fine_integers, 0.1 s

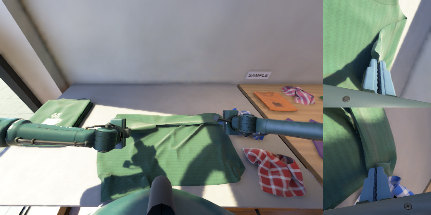R 561 -316 843, 70 0 -71, 71 0 70, 2. L 477 168 878, 72 1 -70, 70 0 72, 3. Base. Head 0 41. Camera 113 0 1336, 75 0 -66, 0 -100 0
56080,-31648,84258,17638,17623,7290,242,47703,16814,87803,17475,17562,7488,298,0,0,0,-8,7218

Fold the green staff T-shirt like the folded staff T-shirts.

55680,-30550,84157,17635,17623,7311,0,46404,18017,87603,17504,17526,7481,0,-11,0,0,-8,7229
